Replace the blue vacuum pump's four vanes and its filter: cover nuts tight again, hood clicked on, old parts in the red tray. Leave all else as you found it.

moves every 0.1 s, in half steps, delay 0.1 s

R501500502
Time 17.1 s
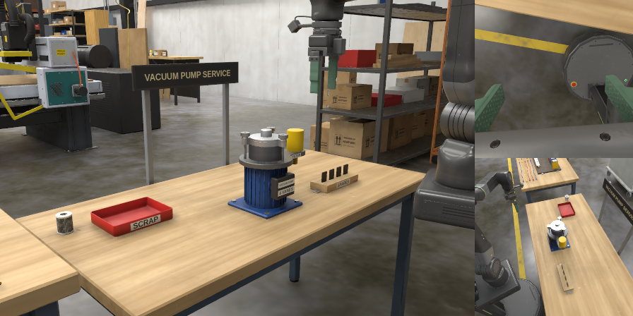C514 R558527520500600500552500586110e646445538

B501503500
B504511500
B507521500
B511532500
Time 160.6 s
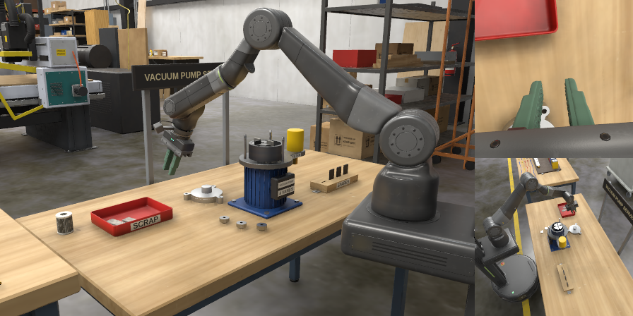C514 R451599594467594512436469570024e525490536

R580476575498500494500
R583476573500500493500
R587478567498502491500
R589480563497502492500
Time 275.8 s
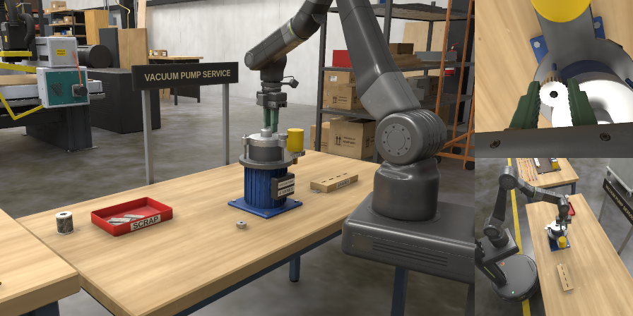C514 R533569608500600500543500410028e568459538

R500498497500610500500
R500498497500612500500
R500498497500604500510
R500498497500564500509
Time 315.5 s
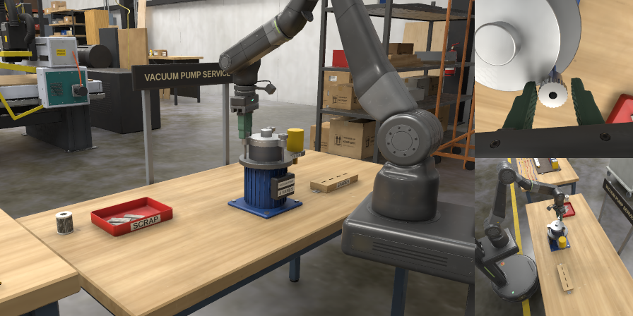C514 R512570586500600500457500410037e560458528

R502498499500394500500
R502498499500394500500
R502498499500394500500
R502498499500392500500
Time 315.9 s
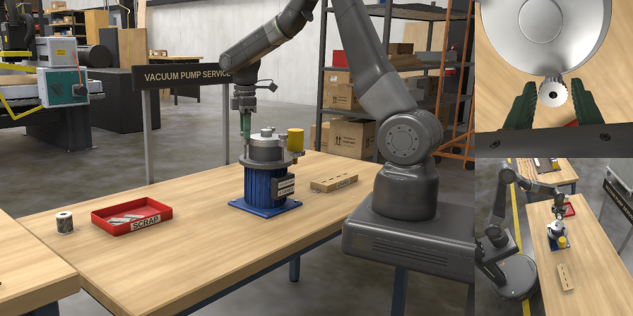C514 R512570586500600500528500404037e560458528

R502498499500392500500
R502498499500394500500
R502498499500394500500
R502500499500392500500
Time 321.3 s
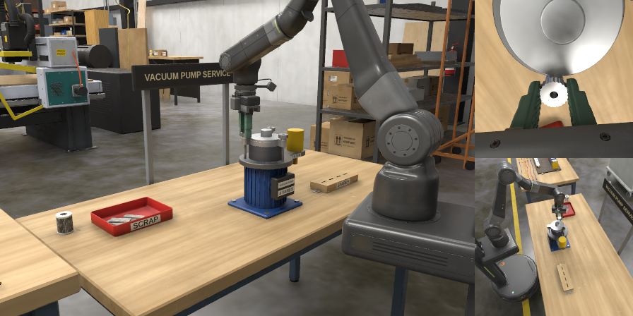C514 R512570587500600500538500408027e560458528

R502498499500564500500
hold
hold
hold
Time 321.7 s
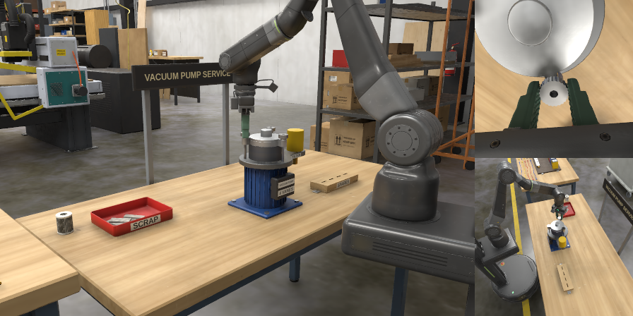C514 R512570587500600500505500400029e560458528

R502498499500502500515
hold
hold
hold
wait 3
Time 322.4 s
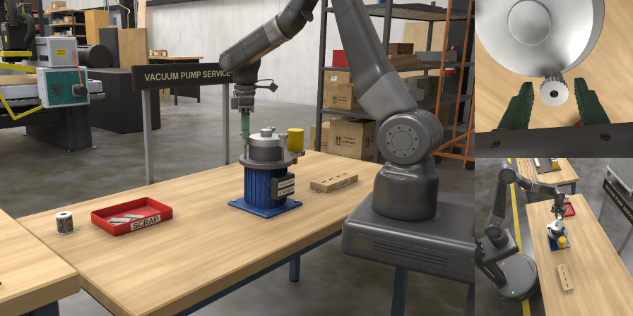C514 R512570587500600500504500400044e560458528

hold
hold
R500500497
R502500496
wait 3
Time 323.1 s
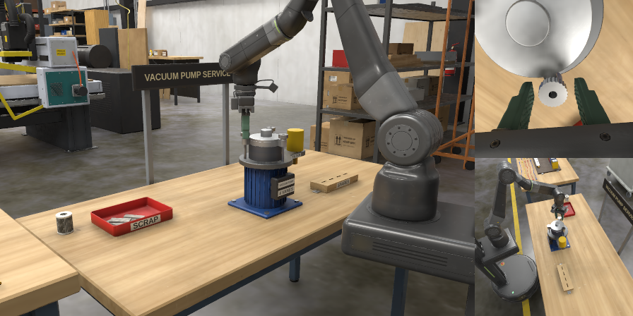C514 R512570586500600500504500400044e560458528

R503480498501492502500
R506466495501478502500
R515468494500450500500
R524482492500426500500
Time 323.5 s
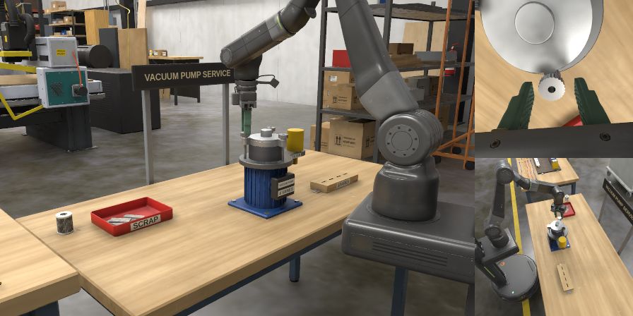C514 R513565586499600500516500401044e562456526

R527490493500414500500
R528492491500410500500
R526494491500410500500
R524494492500410500500
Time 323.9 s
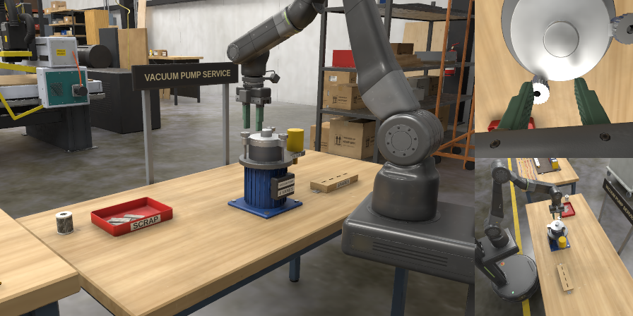C514 R518563584499600500572500431044e566454524

R524496492500410500500
R524496492500410500500
R524496492500410500500
R521496492500410500500
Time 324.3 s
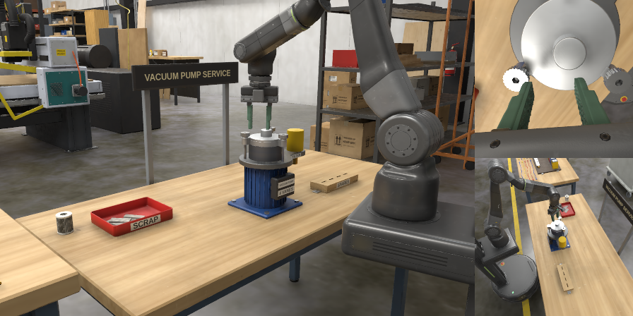C514 R523563583499600500600501491044e569452522

R521496492500410500500
R522498493500410500500
R522498493500410500500
R522498493500410500500
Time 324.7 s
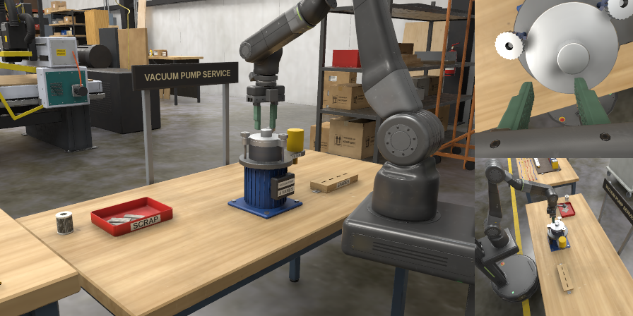C514 R527562582499600499583501555044e572451521

R524498492500410500500
R524498492502410499500
R523498491502410499500
R523500491500410500500
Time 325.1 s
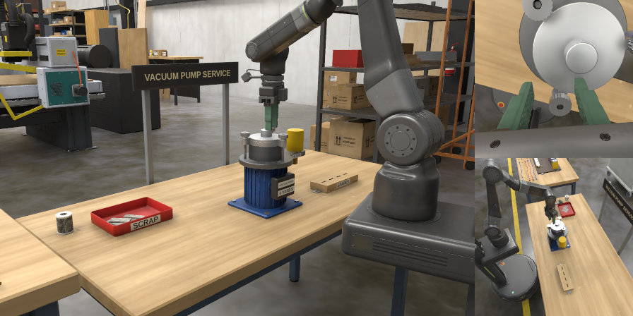C514 R532562580500600500530500595044e575450519

R524500492500410500500
R527500493500412500500
R528502491500416500500
R528508491500422500500
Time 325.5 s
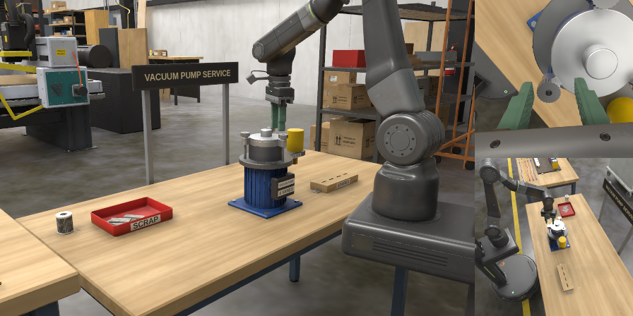C514 R537562579500600500465500594044e578448518

R518514494500444500500
R509520496500468500500
R503528498500486500500
R502528499500496500460
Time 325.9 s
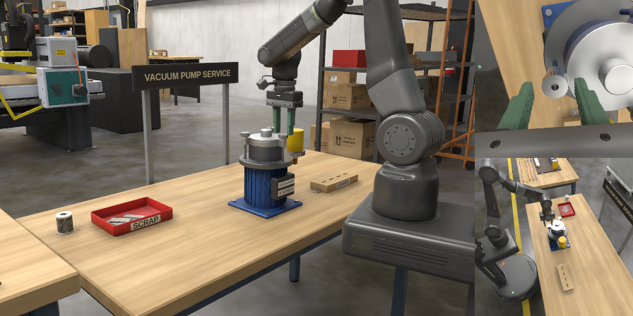C514 R541566578500600500434501575044e579448518

R502518499500500500460
R502506499500502500460
R500500497500500500460
R502498496500500500490
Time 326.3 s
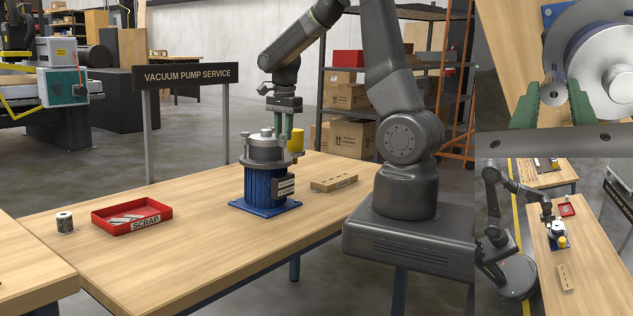C514 R541570578500600500434500575029e577449520

R502498496500500500490
R502498496500500500490
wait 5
R502498496500544500500
R502498496500590500500
R502498496500608500500
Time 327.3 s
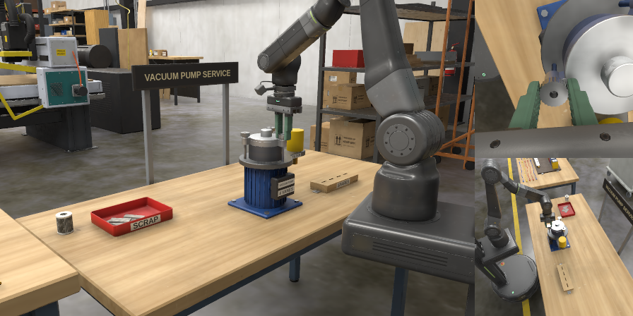C514 R541570578500600500451500587029e577449520

R502498496500608500500
R502498496500608500500
R502498496500610500500
R502498496500610500500
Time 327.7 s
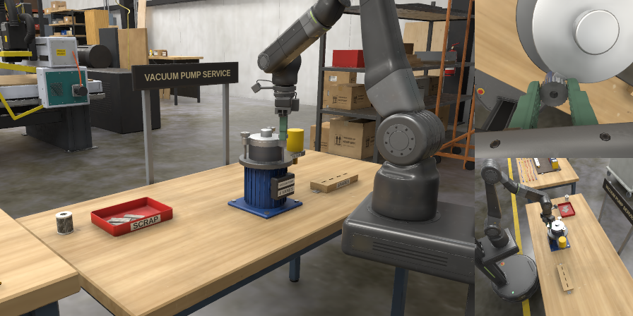C514 R541570578500600500528500596029e577449520

R502498496500610500500
R502498496500610500500
R502498496500610500500
R502498496500610500500
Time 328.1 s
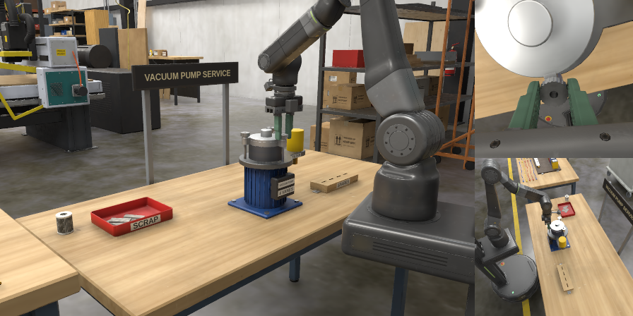C514 R541570578500600500588500547029e577449519

R502498496500606500500
R500498497498582501500
R502498499500554500500
R502498499500540500500
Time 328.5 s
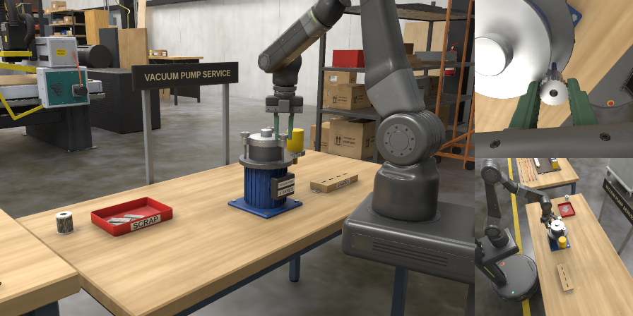C514 R541570578499600500598501482028e577449519

R502498499500536500500
R502498499500534500500
R502498499500542500500
R502498499500568500500
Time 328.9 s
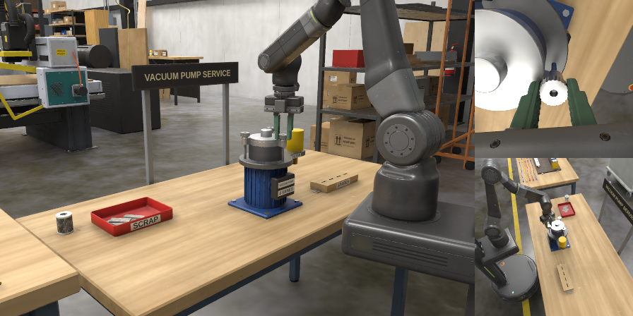C514 R541570578500600500590500457027e577449519

R502498499500588500500
R502498499500472500500
hold
hold
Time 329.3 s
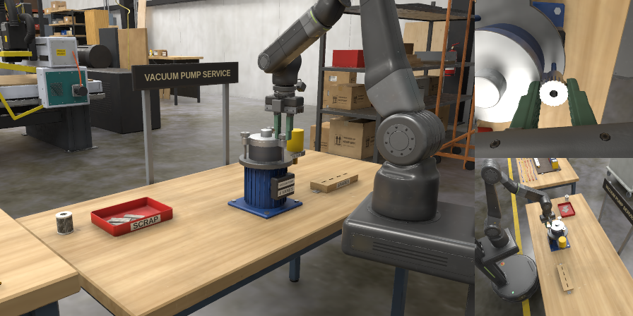C514 R541570578500600500584500446027e577449519

hold
hold
R500498497500540500500
R500498497500578500500
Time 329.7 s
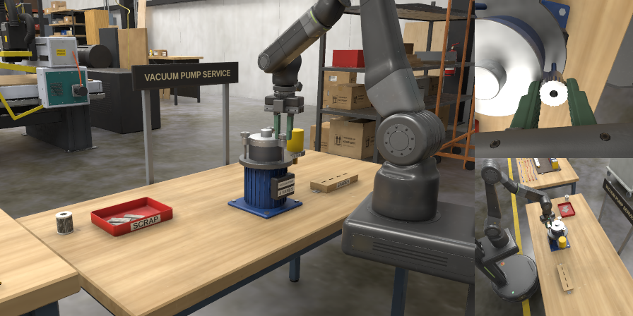C514 R541570578500600500585500448027e577449520

R502498499500562500500
R502498499500526500500
hold
hold
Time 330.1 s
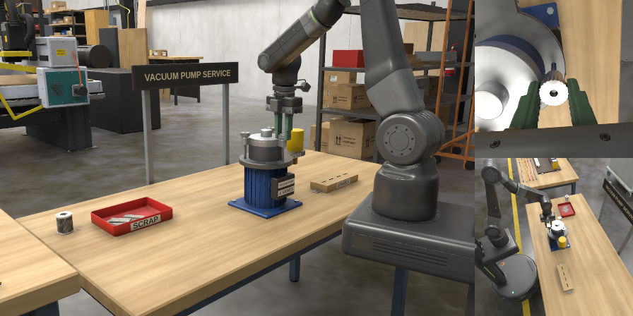C514 R540570578500600500564500423028e577449520

R502498499500504500516
hold
hold
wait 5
R500500497
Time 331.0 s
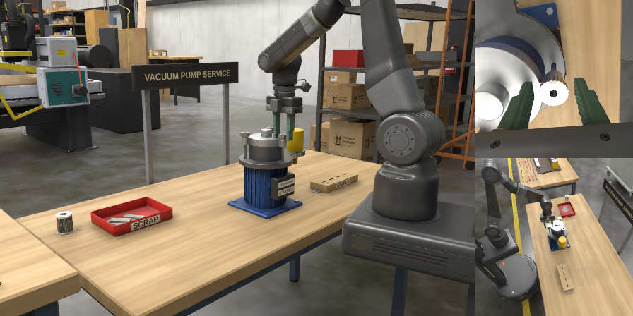C514 R541570578500600500563500422044e577449520

hold
hold
hold
R502480499500492500500
R501462502501478502500
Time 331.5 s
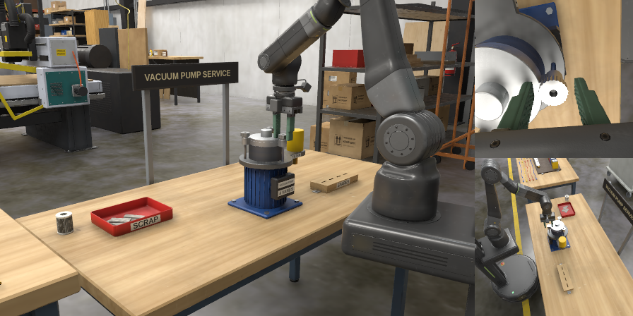C514 R541570578500600500563500422044e577449519

R498462511501452502500
R497472522500430500500
R493482530502418499500
R493488530502412499500
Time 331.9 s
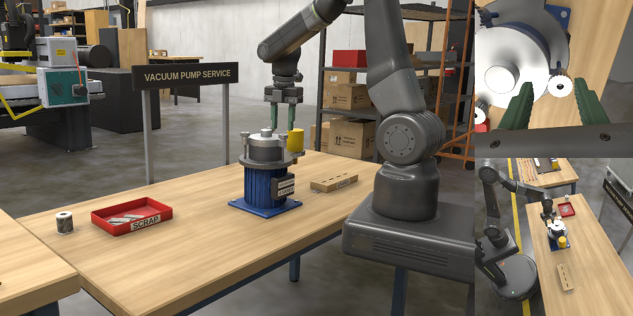C514 R540562581499600500588501453044e579448518

R493492528500412500500
R495494526500412500500
R495496526500412500500
R493496525500412500500
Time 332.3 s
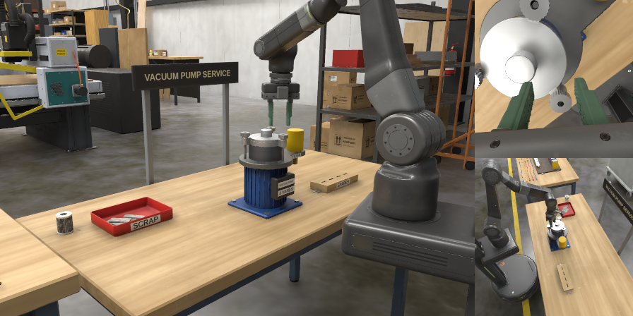C514 R538561588499600500598501518044e578449521

R493498525500412500500
R493498525501412502500
R495500526500412500500
R495500526502412499500
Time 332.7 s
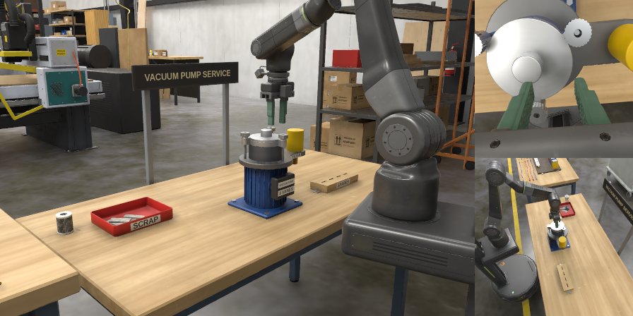C514 R537561594499600499567501574044e575451525

R495502526500412500500
R495502526500412500500
R493504528501412502500
R493506528501414502500
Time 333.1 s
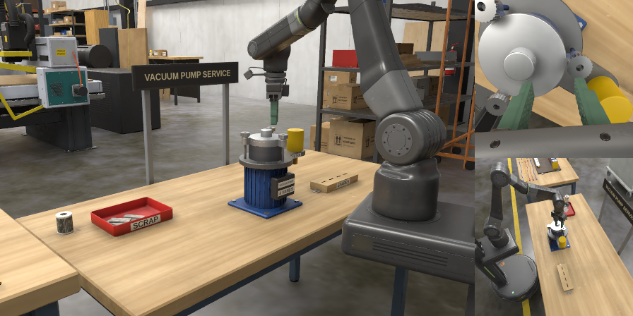C514 R535561600500600499507501600044e573454530

R494508529500418500500
R494510529502424499500
R495518521500446500500
R499522508501470502500
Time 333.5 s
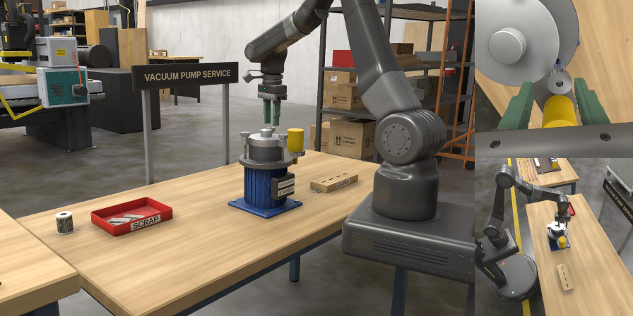C514 R534564607500600499451501587044e570457535

R500526500
R502526496500498500460
R500518497500500500460
R502506499500500500460
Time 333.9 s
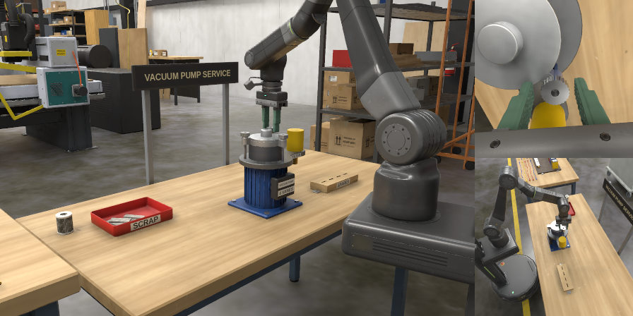C514 R534570607500600499444501583044e568459538

hold
R502498496500500500471
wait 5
R502498496500544500500
R502498496500590500500
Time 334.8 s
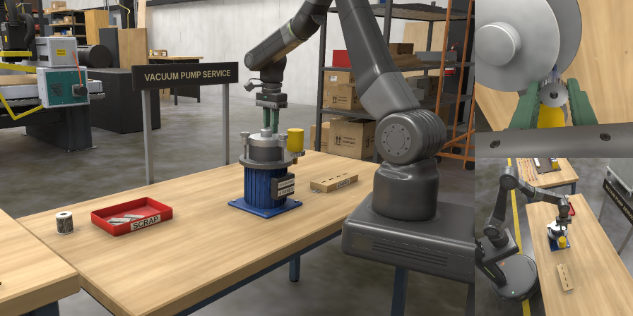C514 R533570608500600499444501583029e568459539

R502498496500606500500
R502496496500608500500
R502496496500608500500
R502496496500608500500
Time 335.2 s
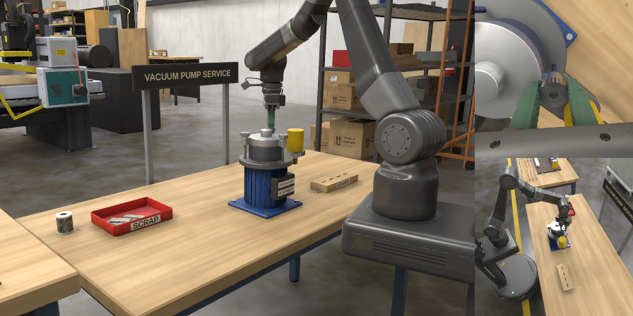C514 R533570608499600499512501599029e568459539

R502496496500608500500
R502496496500608500500
R502496496500608500500
R502496496500608500500
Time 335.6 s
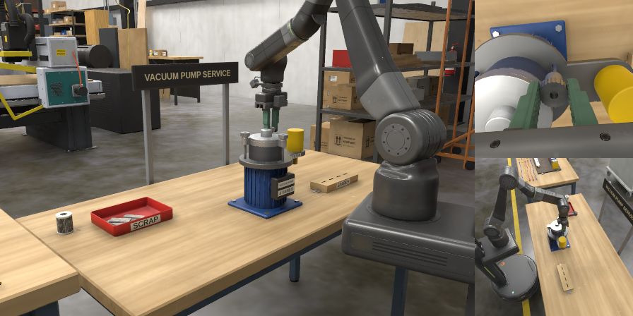C514 R533570608499600500579501561029e568459539

R502496496500608500500
R502496496500610500500
R502496496500610500500
R502496496500608500500
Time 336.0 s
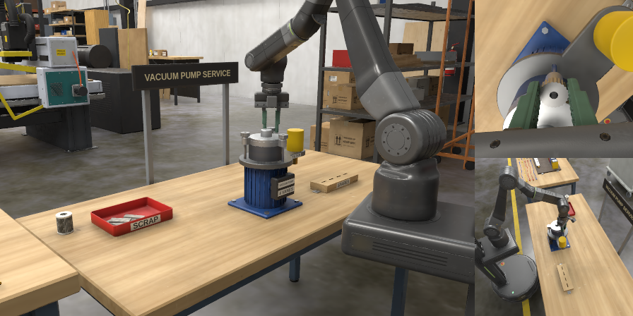C514 R533570608499600500599501486029e568459538

R500496497500608500500
R503498498500604500500
R503498498500580500500
R500498497500500500500
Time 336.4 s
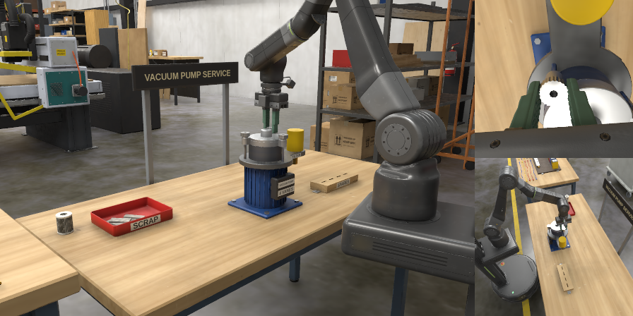C514 R533570608500600501560501420027e568459538

R500498497
hold
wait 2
R500498497500504500500
R500498497500542500500
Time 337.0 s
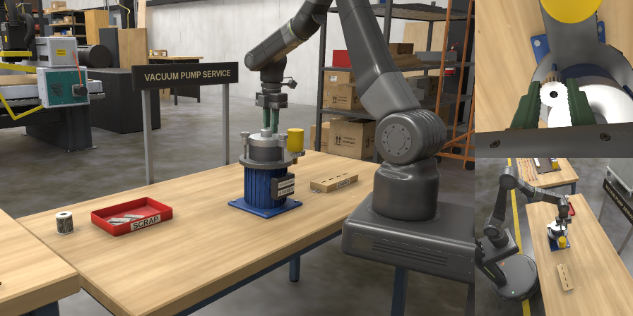C514 R533570608500600500560500420027e568459538

R500498497500578500500
R502498499500562500500
R502498499500526500500
hold
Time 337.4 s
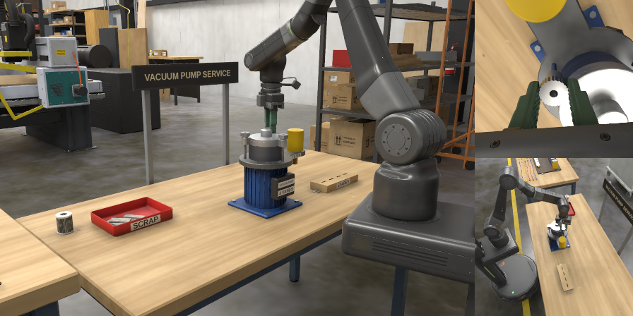C514 R533570608500600500529500404029e567459538

hold
R500498497503504500515
hold
R500498497500502500500
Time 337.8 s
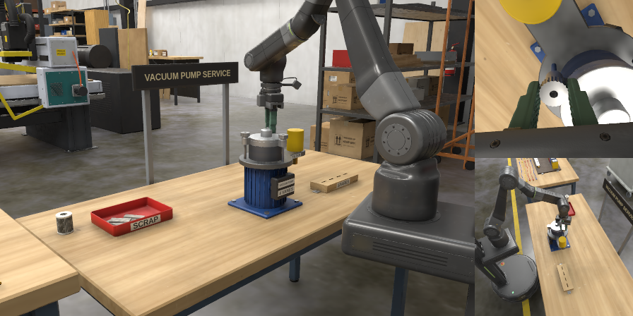C514 R533570608500600501526501403029e568459538

hold
hold
hold
hold
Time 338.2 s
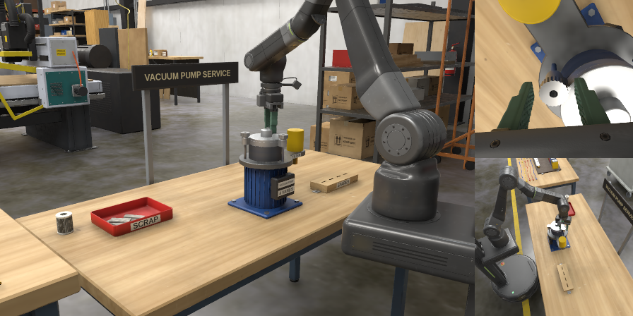C514 R533570608500600501525500403044e567459538

hold
R504478499500494500500
R508458501500486500536
R526452508500464500500
R547462517500442500500
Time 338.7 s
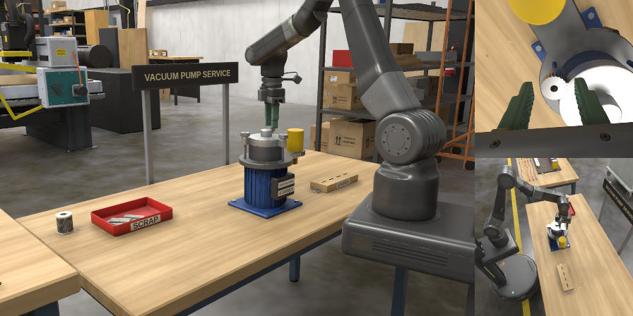C514 R535564608500600500533500406044e569458537

R561476522500428500500
R565492524500422500500
R565508524500420500500
R562520524500422500500
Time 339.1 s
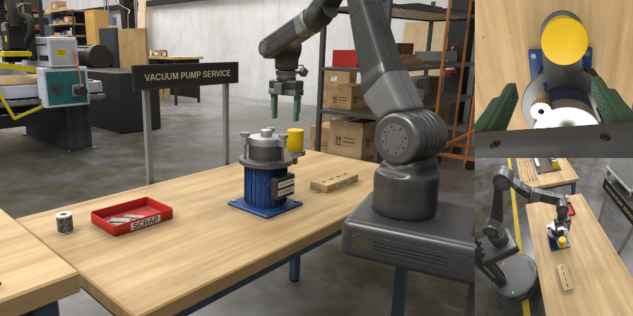C514 R547561613500600500577501436080e575456537

R545528517500440500500
R526528508500462500500
R510518500502482499500
R505506496500494497500
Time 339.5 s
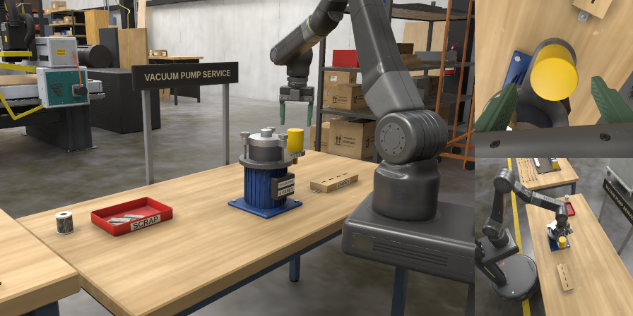C514 R556567617499600500595501470080e578457542

hold
hold
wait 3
R498496497
hold
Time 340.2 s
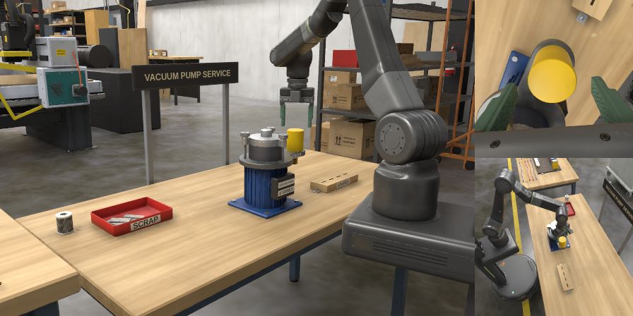C514 R556567617500600500596500471080e578458542

R500498497
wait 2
R502514499501500502488
R502530499
R502538499
